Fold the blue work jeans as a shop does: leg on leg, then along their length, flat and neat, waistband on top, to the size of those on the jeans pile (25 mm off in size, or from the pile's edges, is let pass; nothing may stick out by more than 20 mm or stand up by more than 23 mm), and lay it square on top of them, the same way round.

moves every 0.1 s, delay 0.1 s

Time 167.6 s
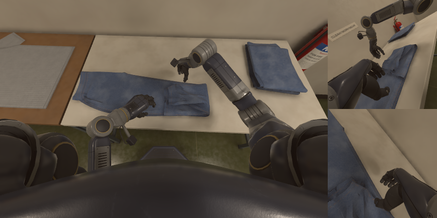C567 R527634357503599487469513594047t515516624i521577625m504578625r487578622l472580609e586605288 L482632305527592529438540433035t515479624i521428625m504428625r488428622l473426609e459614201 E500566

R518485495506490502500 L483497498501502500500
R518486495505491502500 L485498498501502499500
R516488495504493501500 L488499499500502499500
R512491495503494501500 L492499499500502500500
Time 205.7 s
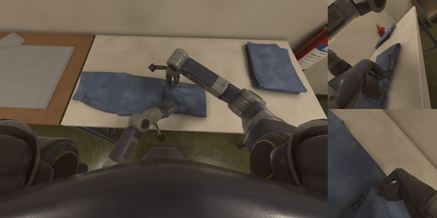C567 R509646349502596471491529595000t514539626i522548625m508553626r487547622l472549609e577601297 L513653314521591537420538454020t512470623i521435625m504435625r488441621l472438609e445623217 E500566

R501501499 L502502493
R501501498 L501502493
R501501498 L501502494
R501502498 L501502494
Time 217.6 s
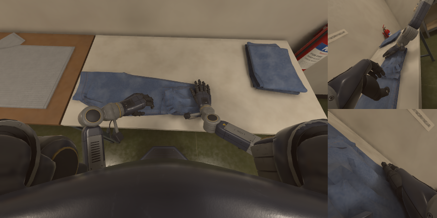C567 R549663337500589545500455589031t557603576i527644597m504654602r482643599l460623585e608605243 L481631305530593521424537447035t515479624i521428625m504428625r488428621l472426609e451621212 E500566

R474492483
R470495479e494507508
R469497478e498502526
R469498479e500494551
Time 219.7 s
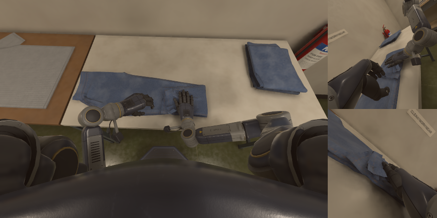C567 R526668322501589545501455589030t556604575i527644597m504654602r483645597l460623585e598603278 L481631305530593521424537447035t515479624i521428625m504428625r488428621l472426609e451621212 E500566

R501497500500499500500t499501500e503500495 L500499500t500509500i500491500m500491500r500491500l501490500
R501493500e505496500 L500499501t500513500i500486500m500487500r500486500l501489500
R502488501499498500500e506490506 L501498503500500501500
R502483502499497500500t497501500 L501497505499500501500t500507500
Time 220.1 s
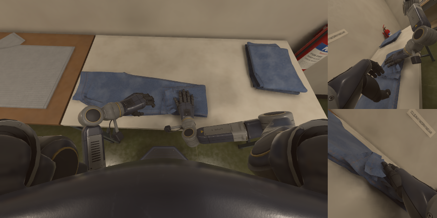C567 R527665322500590545499455590030t556604574i527644597m504654602r483645597l460623585e600601279 L481630306530593521424537447057t515489624i521416625m504417625r488416621l473416610e451622214 E500566

R502478504499496500500t496502500 L501496507499500501500l500497500
R502474506498495500500 L502496508499500502500l500497500
R502471509497494499500t500500499 L502495509499500502500
R501471512495494499500t499500500 L502495511499499502500
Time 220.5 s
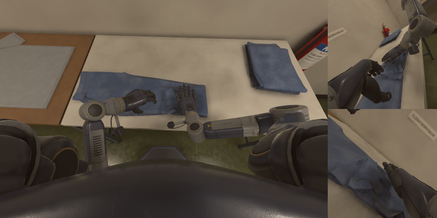C567 R528654325497591541492458591028t553605574i527644597m504654602r483645597l460623585e606593281 L482629309528594519423534446062t515492624i521415625m504415625r488414621l473412609e450624220 E500566

R499472514494493498500t502499500e511469514 L502495511498499502500
R498473515493492497500t503499500e508465518 L502494511498500502500
R496473517492491497500e506462518 L502495511499500502500
R495474518492491497500e503460518 L502495511499500502500
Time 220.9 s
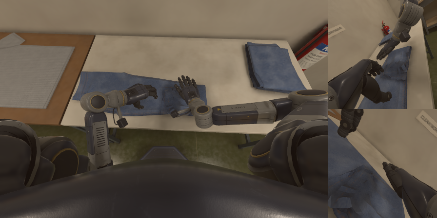C567 R527644331497595532481468593029t555604574i527644597m504654602r483645597l460623585e609582286 L483627314525595517422530445062t515492624i521415625m504415625r488414621l473412610e449626228 E500566

R494475520492492497500e499457520 L502495510499500502500
R493475522492492498500e495455519 L502495510499500502500
R491476524492492498500e491452519 L502495511498500502500
R490477525492492497500 L502494511498500502500
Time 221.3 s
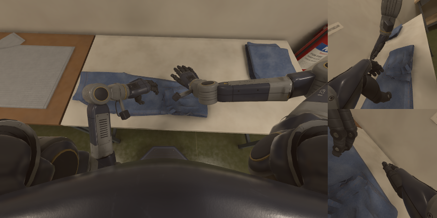C567 R524632342498598518466482592030t556604574i527644597m504654602r483645597l460623585e607558297 L484625320521597515421526444062t515492624i521415625m504415625r488414621l473412610e448628239 E500566

R489479527492492497500 L502495511499500502500
R488480529492492498500 L502495510499500502500
R487480530492492498500e471456514 L502495510499500503500
R486481532492492497500 L503494511499500502500
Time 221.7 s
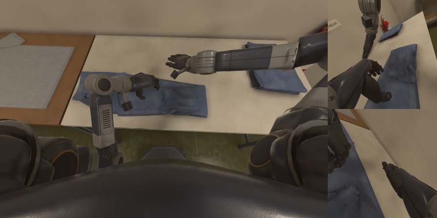C567 R519624353500600507455494589030t556604574i527644597m504654602r483645597l460623585e600542302 L485623324518598513420522444062t515492624i521415625m504415625r488414621l473412610e448628246 E500566

R486483532493492498500 L502494510499500502500
R486486530494493498500 L502495509499499502500
R488490524495495499500 L502496507
R490493518496496499500 L501497505499500501500
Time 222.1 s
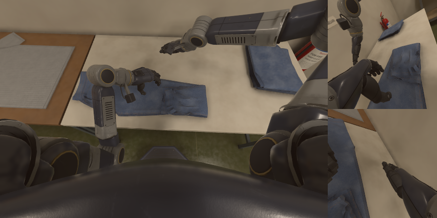C567 R513617366504600497446505584030t556604574i527644597m504654602r483645597l460623585e588533307 L486621329515598511420519443062t515492624i521415625m504415625r488414621l473412610e449627254 E500566

R494496513497496499500e489509508 L501498503
R495497507e491506506
R497498503499499500500e496504503 L500499500
Re499503501 L500499499
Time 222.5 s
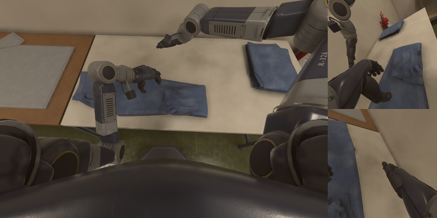C567 R510615372505600493442509581030t556604574i527644597m504654602r483645597l460623585e584536310 L486620330514598510420517443062t515492624i521415625m504415625r488414621l473412610e449627257 E500566

hold
hold
hold
Rt510492504i499495505m500497502
Rt522467521i497484516m500488511r501494506l501499501
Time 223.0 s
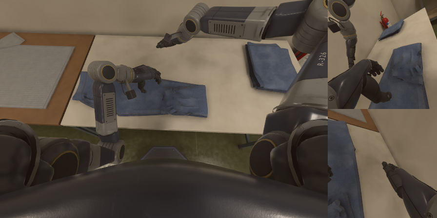C567 R511615372505600492442509581030t556604574i527644597m504654602r483645597l460623585e584537311 L486620330514598510420518443062t515492624i521415625m504415625r488414621l473412610e449627258 E500566

Rt514437539i496474522m500473519r502487512l504494507
Rt481414546i496473519m499466517r504470521l508488513
Rt442412532i497480512m499471513l510485514
Rt448441514i498487506m500482506l507490509
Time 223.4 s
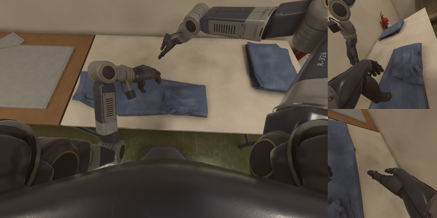C567 R511615372505600492442509581069t564534618i522614621m504623622r485625614l466615594e584537311 L486620330514598510420518443062t515492624i521415625m504415625r488414621l473412610e449627258 E500566

Rt464468499m500488502r501487505l503496503
Rt486488497m500492501l502496503
Rr501494502
Rm500499500 B501505501
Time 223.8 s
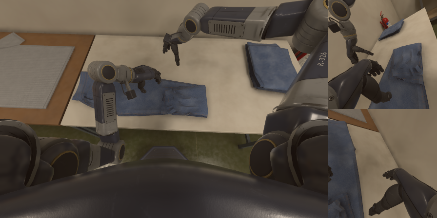C567 R511615372505600492442509581096t518490624i521606624m504607625r487609621l471605601e584537311 L486620330514598510420518443062t515492624i521415625m504415625r488414621l473412610e449627258 E500566

B501514503
L498500499500500500500 B502524506
L495500499 B503534508
B504542510
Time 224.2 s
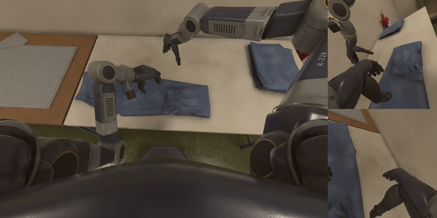C567 R510615372504600492442509581096t516487623i521606624m504606625r488607622l472605602e579537312 L485620330514599510420517443062t515492624i521415625m504415625r488414621l473412610e445627258 E500566

B505550512
B505556514
B505560515
B506563515
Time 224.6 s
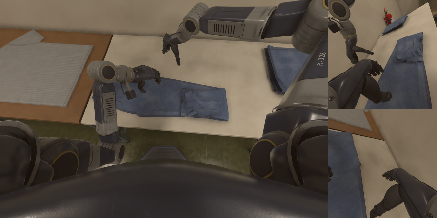C567 R510616372505600492442509581096t516487623i521606624m504606625r488607622l472605602e579537311 L486620330514599510420517443062t515492624i521415625m504415625r488414621l473412610e445627257 E500566

B506565516
B506566516
B505565516
B505562515
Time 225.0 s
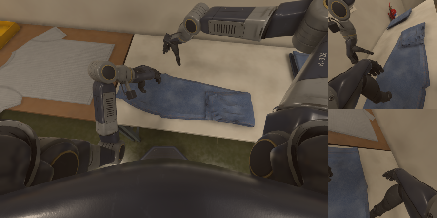C567 R511615372505600492442509581096t516487623i521606624m504606625r488607622l472605602e580537311 L486620330514598510420517443062t515492624i521415625m504415625r488414621l473412610e445627257 E500566

B505557514
R502499498 B505552513
B504545511
B503537509
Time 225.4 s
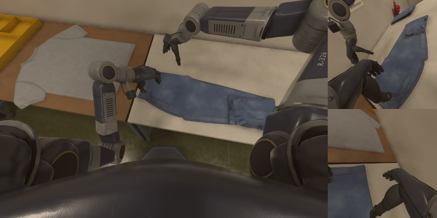C567 R511615372505600492442509581096t516487623i521606624m504606625r488607622l472605602e585537311 L486620330514598510420518443062t515492624i521415625m504415625r488414621l473412610e450627258 E500566

B503528507
B502519504
B501509502
hold
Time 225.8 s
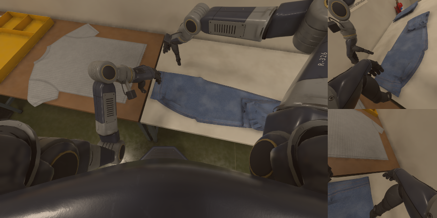C567 R511615372505600492442510581096t516487623i521606624m504606625r488607622l472605602e585537311 L487620330515598510420518443062t515492624i521415625m504415625r488414621l473412610e450627258 E500566

hold
L501499499
hold
hold
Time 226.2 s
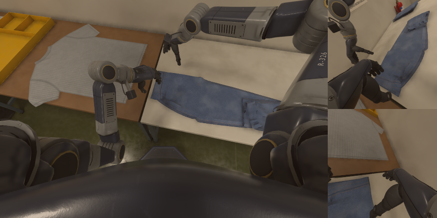C567 R510615372505600492442509581096t516487623i521606624m504606625r488607622l472605602e583537311 L486620330514599510420517443062t515492624i521415625m504415625r488414621l473412610e448627258 E500566

R497500500t499506501i500495501m500494500r500494500l500496502 L499501499t500494500i500506500m500506500r500506500l500505500
R497502501t499512501i500488501m500488500r500488500l500491505 L501502499m500510500r500511500l500510500
R496504502500501500500t500513501i500487501m500488500r500488500l500492504 L502504500500499500500m500505500r500505500
R494506503t500513500i500488500m500488500r500489500l500494503 L501506501t500496500i500505500m500505500r500505500l500502499
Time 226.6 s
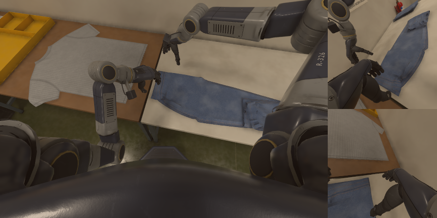C567 R510616372505600492442509581092t515493624i521600625m504601625r488601622l472601604e583537311 L486621330514598510420517443054t515488624i521419625m504420625r488419621l473418610e449627257 E500566

R491508504500501499500t500513500i500489500m500488500r500488500l500492503 L501509501501499500500t500496500i500505500r500502500l500501500
R489511505499502499500t500513500i500489500m500488500r500488500l500492503 L501511501501498499500t500496500
R488513506t500513500i500489500m500488500r500488500l500491502 L502512501i500501500
R488514507500502499500t500505500i500494500m500490500r500490500l500487501 L502513502500498500500t501489499i500506500m500503500l500501500
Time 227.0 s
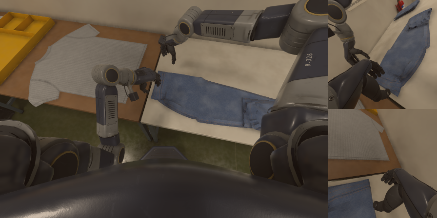C567 R506620374506599491444511582061t515509624i521584626m504585625r488586622l472591609e578540314 L487625331515598511421518441044t515484624i521424625m504424625r488424621l473422609e449627254 E500566

R489514507500503499500t500503500i500495500m500495500r500495500 L502514502501497500500t500497500i500501500m500501500
R490514505t500502500i500496500m500496500r500496500l500497499 L502514501501497499500t501490499i500506500m500503500
R491515504499502500500t500503500l500498499e484510505 L502513501t499504500i500497500m500499500
R491515505499502499500 L502513501501498500500
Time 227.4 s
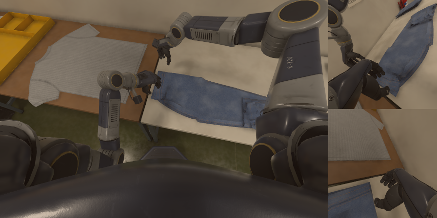C567 R501627378506599490447512584045t515516624i521576626m504576625r488577622l472579609e570546317 L488632332515598512424519438033t516476624i521428625m504427625r488424621l473423609e449628249 E500566

R492515505500502499500t501511499i500494499m500497500 L501514500501497499500
R493515503500502500500t500501500i501500500m500501500 L501514500
R494515502500502500500m500501500 L501513500500498500500
R496515502500502499500i500503500 L501513500501498500500
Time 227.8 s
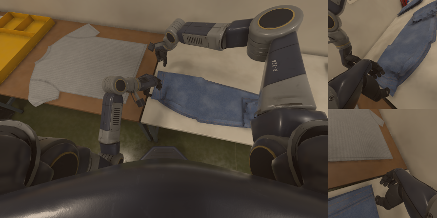C567 R498634380507599488449514585035t516523624i521572625m504574625r488576622l472577609e565550318 L489637333515598513426520436040t515481624i521425625m504425625r488424621l473423609e449628245 E500566

R497516501499502499500 L501514499501498499500
R498516501499502499500 L501514499
R499517500 L500514499500499500500
R500517499500501500500e493510500 L500514499500499500500
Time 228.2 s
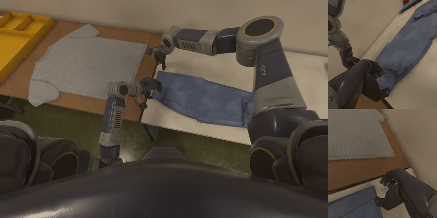C567 R496642381508599486452516586041t515519624i521575625m504575625r488576622l472577609e560557319 L489644333516598514428521434041t515481624i521425625m504425625r488424621l473423609e448628240 E500566

R500516499 L501513499
R500514499 L500511499
R500512499 L500509499
R500509498 L500507499
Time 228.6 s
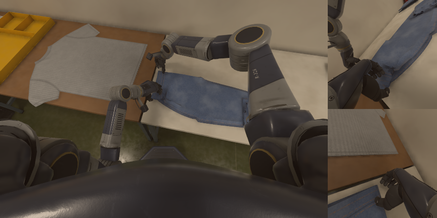C567 R496648381508599486453516587041t515519624i521575625m504575625r488576622l472577609e559560319 L489649333516598514428521434041t515481624i521425625m504425625r488424621l473423609e448628239 E500566

R500506499 L500505499
R500503499 L500503499
hold
hold
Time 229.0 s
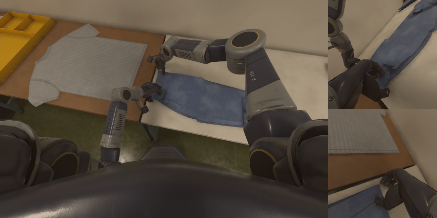C567 R496652381508599486453516587041t515519624i521575625m504575625r488576622l472577609e558562318 L489652333516598514428521434041t515481624i521425625m504425625r488424621l473423609e448628238 E500566

R501500499
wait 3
L501499499
R501499498
L501499500
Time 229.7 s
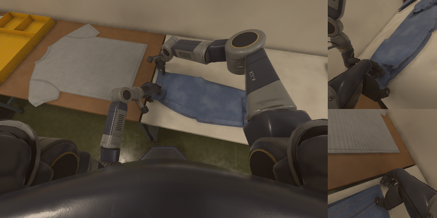C567 R496652381508599486453516587041t515519624i521575625m504575625r488576622l472577609e558563318 L489652333516598514428521434041t515481624i521425625m504425625r488424621l473423609e448628238 E500566

hold
hold
hold
R500500499 L500501499
R500501499 L500503499
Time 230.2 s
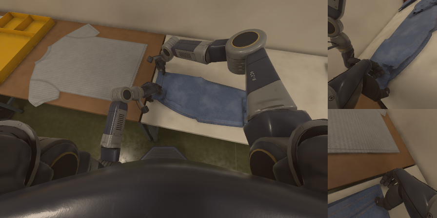C567 R497652381508599486453516587041t515519624i521575625m504575625r488576622l472577609e558563318 L489652333516598514428521434041t515481624i521425625m504425625r488424621l473423609e448628238 E500566

R500502498 L501504499
R500502499 L501504499
R500501499 L501504499
R500501499
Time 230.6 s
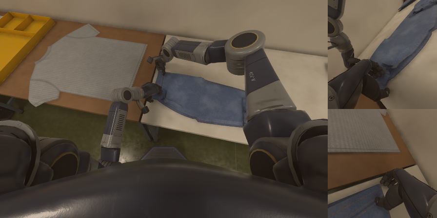C567 R496653381508599486453516587041t515519624i521575625m504575625r488576622l472577609e558563318 L489653334516598514428521434041t514481624i521425625m504425625r488424621l473423609e448628238 E500566

L500503499t501501501
hold
hold
Lt501502501
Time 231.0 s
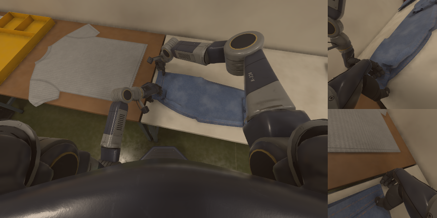C567 R496653381508599486453516587041t515519624i521575625m504575625r488576622l472577609e557564318 L489653334515598514428521434040t515481624i521425625m504425625r488424621l473423609e448628238 E500566

L501503499
R501500499t500499500
hold
Rt500505500i500496500m500495500r500495500l500493500 Lt500495500i500504500m500504500r500505500l500504500
R501500497t500505500 L502503500
R502500496i500496500m500495500r500495500 L503503501t500494499i500504500m500504500
R502499497t500504500i500496500m500495500r500495500l501494500 L503502501t500494499i500504500m500504500r500505500l500504500
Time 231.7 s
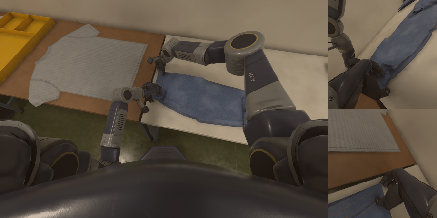C567 R497653381508599486453516587036t515521624i521572625m504572625r488572622l472572609e558564319 L489653334515598514428521434036t515479625i521427625m504428625r488427621l473425609e448628239 E500566

R502499497t500504500i500496500m500495500r500495500 L503501501t500495500i500504500m500504500l500504500
R502499496t500504500i500496500m500495500r500495500l500495500 L503500501i500504500m500504500r500504500l500504500
R502500496t500504500i500496500m500495500r500495500l500496500 L503500501t500497500i500504500m500504500r500504500l500505500
R502500496t500504500i500496500m500495500r500495500l500496500 L503500501t500496500i500504500m500504500r500504500l500505500
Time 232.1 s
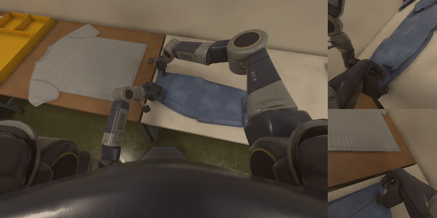C567 R497653379508599486453516587027t515525624i521568625m504566625r488566622l473566609e559563318 L490653335515598514428521434025t515473624i521432625m504433625r488432621l473430609e448628239 E500566

R502501496t500504500i500496500m500495500r500495500l500496500 L503500502t500496500i500504500m500504500r500504500l500505500
R501501496t500504500i500496500m500495500r500494500l500496500 L503501502t500496500i500504500m500504500r500504500l500506500
R501501496t500504500i500495500m500495500r500494500l500496500 L502501502t500495500i500504500m500504500r500504500l500506500
R502501496t500504500i500495500m500495500r500494500l500496500 L502501501t500495499i500504500m500504500r500504500l500506500
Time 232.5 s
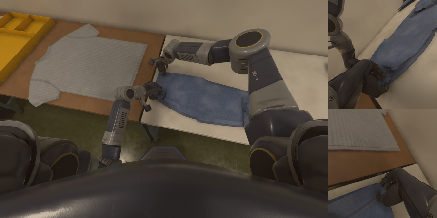C567 R498653378508599486453516587017t515530624i521564625m504560625r488560622l472562609e560562318 L492653336516598514428521434018t515470625i521437625m504437625r488437621l472436610e448628241 E500566

R502501496t500505500i500495500m500495500r500494500l500496500 L503501501t500494499i500504500m500504500r500504500l500506500
R502501496t500505500i500494500m500494500r500494500l500496500 L503501502i500505500m500504500r500505500l500506500
R502501495t500505500i500494500m500494500r500494500l500496500 L503501502t500496500i500505500m500504500l500506500
R502501495t499505500i500493500m500493499r500494500l500496500 L503502502t500495500i500505500m500504500r500505500l500506500
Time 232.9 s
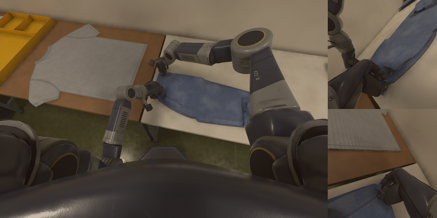C567 R499653377508599486453516587009t516534625i521559626m504556626r488553622l472557609e562562318 L493653337516598514428521434010t515467624i521441625m504442625r488442621l472444610e448628242 E500566

Rt499506499i500492499m500492498l500495500 Li500505500m500504501r500505500l500506500
Rt499503499i500491498l501495500 Lt500498500i500506500m500504501r500505500
R501502498t499502499i500491498 Lt500498499i500506499m500505500r500505500
Rt501517494i499489496m501493496 Li500507498m500506499r500505500
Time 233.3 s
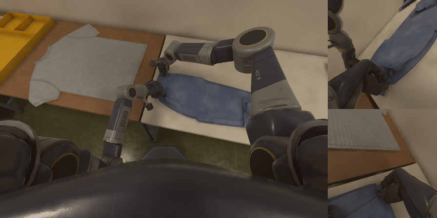C567 R499653377508599486453516587004t516535625i521555627m503552627r488547622l472551609e562561319 L493653338516598514428521434006t515467625i521446626m504445626r488448622l472451610e448628243 E500566

R501501498t503532487i499483493m501491495l500499500 Lt501487497i499506498m500503499
Rt505542479i498478489m502488493 Lt502473491i499512495m500505497
Lt505461482i498518491m501508495
Ri493481490 Lt505460479i498521489m501510494
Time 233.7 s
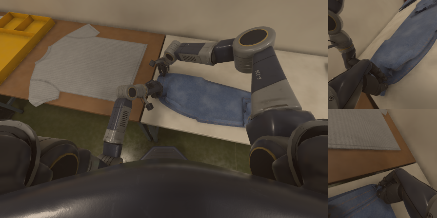C567 R499653376508599486453516587000t516537625i525552626m506552627r488547622l472549609e562561319 L493653338516598514428521434000t515464625i522449626m504448625r488453622l472451610e448628243 E500566

Ri496479489
L500502499t505462480
hold
R500501498 L500501499
R500499498 L500500499
R500496498 L500497499
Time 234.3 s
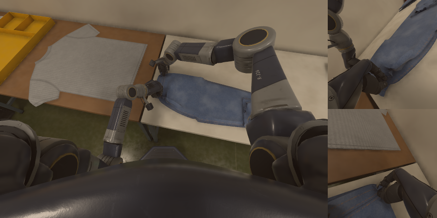C567 R499653376508599486453516587000t515537625i522552626m509552627r488547622l472549609e563560318 L493653338516598514428521434000t515462624i521448626m505448625r488453622l472451610e448628243 E500566

R501493498 L501493499
R501490499 L501490499
R501488499 L501489499
R501488499 L501489499
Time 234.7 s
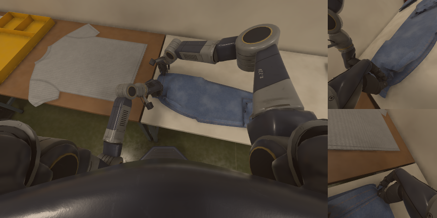C567 R499650376508599486453516587000t515537625i522552626m509552627r488547622l472549609e564559318 L494650337516598514428521434000t515462624i521448626m505448625r488453622l472451610e448628243 E500566

R501489499 L501489499
R501491498 L501490499
R500493499 L501493499
R500495499 L501496499
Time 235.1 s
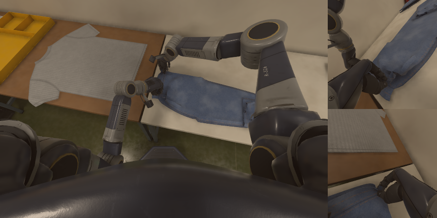C567 R500646376508599486453516587000t515537625i522552626m509552627r488547622l472549609e565556318 L494646337516598514428521434000t515462624i521448626m505448625r488453622l472451610e448628245 E500566

hold
L500499499
hold
hold
R500498499 L498502498t504468484i498518492m499506497r499497501l499497500
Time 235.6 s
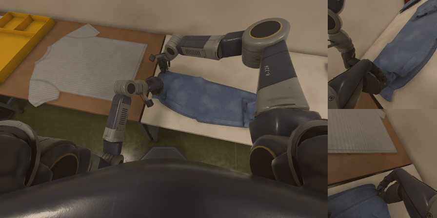C567 R500645376508599486453516587000t515537625i522552626m509552627r488547622l472549609e566556318 L494645337516598514428521434000t515462624i521448626m505448625r488453622l472451610e448628245 E500566

R500497499 L495504497t501491495i500498499m499490500r498484502l497485502
R500495498501500500500 L493506497t500519500i500478501m499474501r498468501l499468501
R501494498501499501500 L491506497500501500500t499532501i500467500m500470501r500467500l502470501
R503492497502498501500e505492500 L490503496500504500500t500537501i498470498m500477500r501480499l503477498
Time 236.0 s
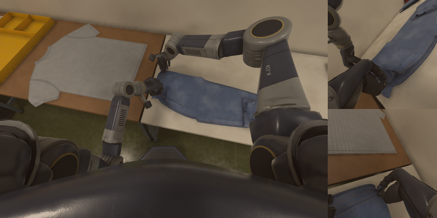C567 R500643376507599487452515586000t515537625i522552626m509552627r488547622l472549609e567555318 L491647336516598514428521434030t515474624i522431627m504427626r486426623l470424612e448628243 E500566

R504491496502497501500 L491497495500507500500t500520500i499483498m500487499r502490498l502488498
R505490495502496501500 L493492495500509500500t500506499i499495499m500495499r501495499l501494498
R505491494502497502500 L494489495501509500500t500499500m500498500
R505490495502497502500 L495489497500509500500
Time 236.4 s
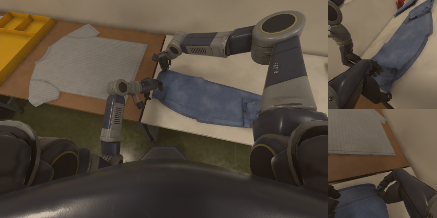C567 R502640374506599491448511585000t515537625i522552626m509552627r488547622l472549609e571551317 L488645334518598512420522444063t515493624i521414625m504414625r488415622l473413609e448628245 E500566

R505491495502496501500 L495490498500510501500
R504491495502496501500 L495491499500510501500
R503491495502497502500 L496492500500509500500
R503491495502497502500 L496493500500509500500
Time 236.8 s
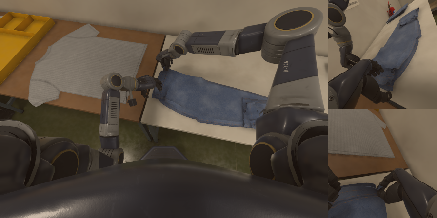C567 R503636373504600494443508582000t515537625i522552626m509552627r488547622l472549609e575549316 L486641334518598510413521455062t515492624i521414625m504414625r488414622l473412609e449628249 E500566

R504492495502497501500 L496493500500510500500
R503492495502496501500 L496493501499510500500
R503492495502496502500 L496493501499509500500
R503492496502497502500 L497494502500509500500
